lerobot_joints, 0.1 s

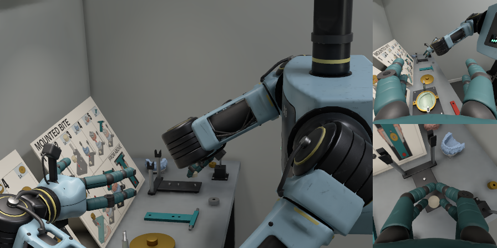R joints 63 -8 103 116 -21 -83 5, 347 -583 69, 54 -31 -78, -49 -87 0, 0, tips 19 -5 130, 19 8 131, -19 17 131, -19 -22 130. L joints 38 23 -22 86 -60 92 -156, 450 42 299, -34 -94 -7, -94 34 0, 112, tips 19 66 131, 19 -66 131, -19 -66 131, -19 66 131. Torso joints 750. Base. Camera 197 931 679, 10 -95 -30, -100 -9 -3
{"right_j1.pos": 63.4, "right_j2.pos": -8.3, "right_j3.pos": 102.9, "right_j4.pos": 116.1, "right_j5.pos": -20.6, "right_j6.pos": -83.3, "right_j7.pos": 4.7, "right_grip.pos": 0, "right_thumb_x.pos": 18.6, "right_thumb_y.pos": -4.8, "right_thumb_z.pos": 130.3, "right_index_x.pos": 18.6, "right_index_y.pos": 8.4, "right_index_z.pos": 130.5, "right_middle_x.pos": -18.6, "right_middle_y.pos": 17.0, "right_middle_z.pos": 130.9, "right_ring_x.pos": -18.6, "right_ring_y.pos": -21.6, "right_ring_z.pos": 130.5, "left_j1.pos": 37.9, "left_j2.pos": 22.9, "left_j3.pos": -21.7, "left_j4.pos": 86.3, "left_j5.pos": -59.5, "left_j6.pos": 91.6, "left_j7.pos": -155.9, "left_grip.pos": 100, "left_thumb_x.pos": 18.6, "left_thumb_y.pos": 66.1, "left_thumb_z.pos": 131.0, "left_index_x.pos": 18.6, "left_index_y.pos": -66.1, "left_index_z.pos": 131.0, "left_middle_x.pos": -18.6, "left_middle_y.pos": -66.1, "left_middle_z.pos": 131.0, "left_ring_x.pos": -18.6, "left_ring_y.pos": 66.2, "left_ring_z.pos": 131.0, "t1.pos": 749.9, "forward.pos": 0.0, "left.pos": 0.0, "turn_left.pos": 0.0}

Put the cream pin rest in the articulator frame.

{"right_j1.pos": 60.8, "right_j2.pos": -6.3, "right_j3.pos": 103.7, "right_j4.pos": 113.2, "right_j5.pos": -18.6, "right_j6.pos": -86.3, "right_j7.pos": 0.9, "right_grip.pos": 0, "right_thumb_x.pos": 18.6, "right_thumb_y.pos": -2.1, "right_thumb_z.pos": 129.1, "right_index_x.pos": 18.6, "right_index_y.pos": 5.2, "right_index_z.pos": 129.4, "right_middle_x.pos": -18.6, "right_middle_y.pos": 12.9, "right_middle_z.pos": 129.8, "right_ring_x.pos": -18.6, "right_ring_y.pos": -17.6, "right_ring_z.pos": 129.6, "left_j1.pos": 37.9, "left_j2.pos": 22.9, "left_j3.pos": -21.7, "left_j4.pos": 86.3, "left_j5.pos": -59.5, "left_j6.pos": 91.6, "left_j7.pos": -155.9, "left_grip.pos": 100, "left_thumb_x.pos": 18.6, "left_thumb_y.pos": 66.1, "left_thumb_z.pos": 131.0, "left_index_x.pos": 18.6, "left_index_y.pos": -66.2, "left_index_z.pos": 131.0, "left_middle_x.pos": -18.6, "left_middle_y.pos": -66.2, "left_middle_z.pos": 131.0, "left_ring_x.pos": -18.6, "left_ring_y.pos": 66.2, "left_ring_z.pos": 131.0, "t1.pos": 749.9, "forward.pos": 0.0, "left.pos": 0.0, "turn_left.pos": 0.0}
